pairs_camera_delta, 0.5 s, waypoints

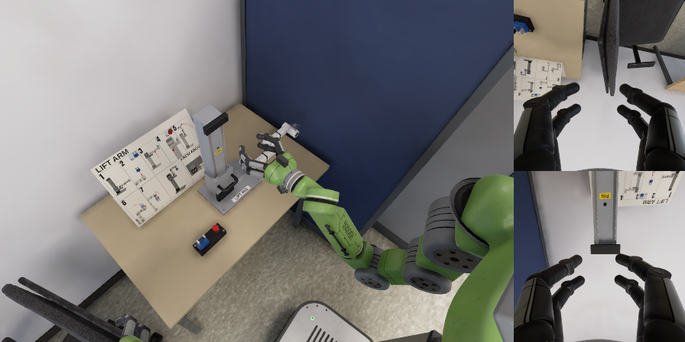R -13 -67 834, -67 -56 48, -74 55 -39, 48, tips 18 -32 146, 18 32 147, -18 32 147, -18 -32 147. L -300 364 613, -57 12 81, -53 70 -48, 58, tips 18 37 146, 18 -37 147, -18 -37 147, -18 37 147. Base. Camera 1860, 2 -55 -83

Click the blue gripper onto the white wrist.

R: position x=+1 y=-1 z=+2 rotation rx=-0.1 ry=-0.1 rz=+0.0 grip=-1 index index_x=+0 index_y=+0 index_z=+0 middle middle_x=+0 middle_y=+0 middle_z=+0 ring ring_x=+0 ring_y=+0 ring_z=+0 | L: position x=+1 y=-2 z=+1 rotation rx=+0.0 ry=+0.0 rz=+0.0 grip=+1 thumb thumb_x=+0 thumb_y=+0 thumb_z=+0 index index_x=+0 index_y=+0 index_z=+0 middle middle_x=+0 middle_y=+0 middle_z=+0 ring ring_x=+0 ring_y=+0 ring_z=+0 | base forward=+8 left=-82 turn_left=-4.5
